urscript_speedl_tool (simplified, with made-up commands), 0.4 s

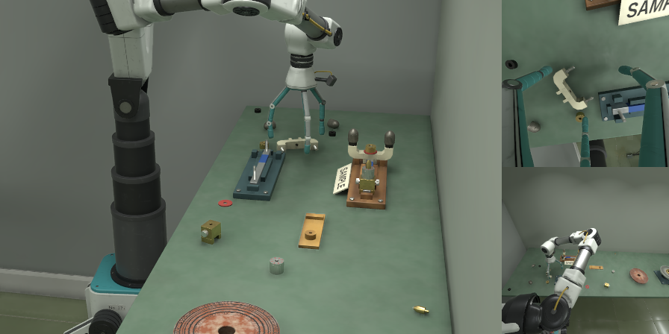R 129 746 1908, 0 100 0, -77 0 -64, 150, tips 0 -81 200, 70 41 200, -71 40 200. Base. Camera 795, 0 40 92, 100 1 0

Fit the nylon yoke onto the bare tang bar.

speedl(in_tool([0.001, -0.004, 0.059, 0.00, 0.00, 0.00]), a=5)
rq_move(36)
set_thumb([0.000, 0.000, 0.000])
set_index([0.000, 0.000, 0.000])
set_middle([0.000, 0.000, 0.000])
set_base([0.000, 0.000, 0.000])
